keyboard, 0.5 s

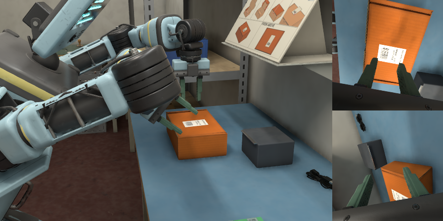R 45 333 880, 76 64 11, -63 77 -10, 60. L 71 312 1036, 0 100 -1, 99 0 11, 39. Base. Camera 474, -1 32 95, 100 3 0

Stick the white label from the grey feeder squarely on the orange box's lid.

R> x1 L> a1 r50 w8 z21
